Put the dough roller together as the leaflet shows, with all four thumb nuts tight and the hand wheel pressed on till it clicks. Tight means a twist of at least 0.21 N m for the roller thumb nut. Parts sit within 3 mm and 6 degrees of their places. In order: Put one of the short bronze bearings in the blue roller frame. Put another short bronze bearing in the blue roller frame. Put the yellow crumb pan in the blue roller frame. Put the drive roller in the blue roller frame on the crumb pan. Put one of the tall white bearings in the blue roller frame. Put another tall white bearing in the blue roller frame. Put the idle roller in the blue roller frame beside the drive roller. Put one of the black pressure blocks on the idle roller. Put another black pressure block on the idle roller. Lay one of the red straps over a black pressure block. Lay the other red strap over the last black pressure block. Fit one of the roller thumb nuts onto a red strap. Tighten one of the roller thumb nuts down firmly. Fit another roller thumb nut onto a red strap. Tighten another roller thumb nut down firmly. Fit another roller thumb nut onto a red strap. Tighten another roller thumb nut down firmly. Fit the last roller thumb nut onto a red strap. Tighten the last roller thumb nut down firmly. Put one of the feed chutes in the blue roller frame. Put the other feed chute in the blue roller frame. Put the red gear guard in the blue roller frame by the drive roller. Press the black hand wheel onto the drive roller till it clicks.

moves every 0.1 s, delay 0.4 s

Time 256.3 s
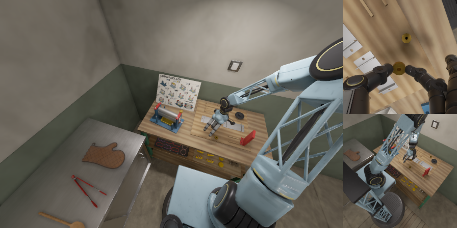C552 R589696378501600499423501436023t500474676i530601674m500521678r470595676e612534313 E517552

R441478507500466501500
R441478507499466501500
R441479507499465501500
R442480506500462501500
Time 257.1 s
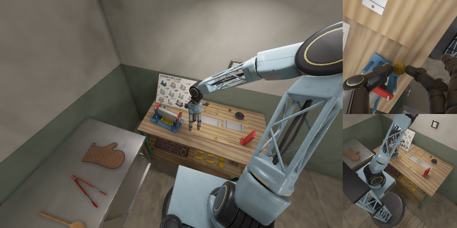C552 R537677384501600500517500401023t500474676i530594676m500521678r470595677e600531317 E517552

R481506501500491500500
R493509500500496501500
R499507500
hold
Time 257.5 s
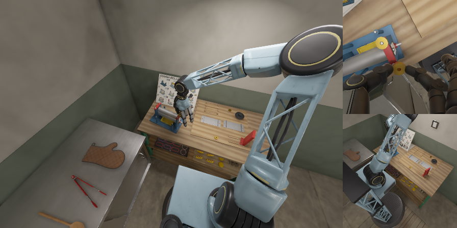C552 R516671387501600500561500421023t500474676i530594676m500521678r470595677e596536325 E517552

hold
hold
R502501500501501500500
R504501501502502499500
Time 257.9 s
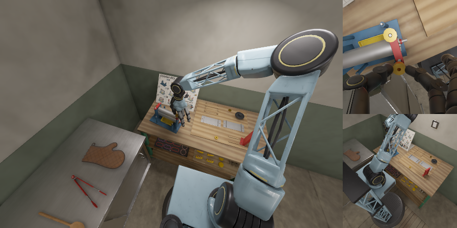C552 R512674387500600500565500424023t500474676i530594676m500521678r470595677e594539329 E517552

R504502502502502499500
R503504501
R502505500
R502506500
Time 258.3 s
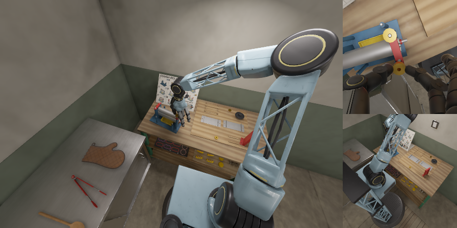C552 R512674387501600501565500424023t500474676i530594676m500521678r470595677e594539329 E517552

R502506500
R502506500
R501505500
R501505499499500500500
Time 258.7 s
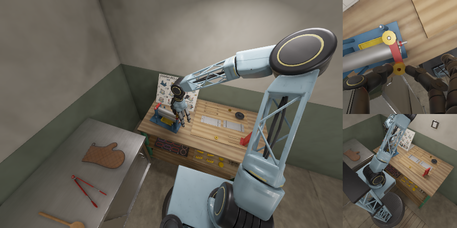C552 R513675388501600502564501423023t500474676i530594676m500521678r470595677e593539329 E517552

R501505499
R502504500499500501500
R502502500
R502502500
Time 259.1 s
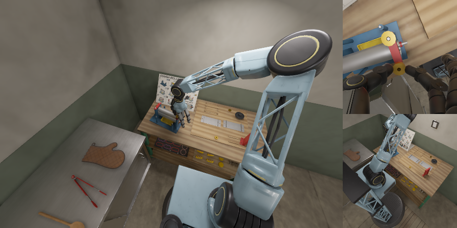C552 R513678388502600502564501423023t500474676i530594676m500521678r470595677e592540331 E517552

hold
hold
R502502499500504500500m500487496
R501502498500514500500
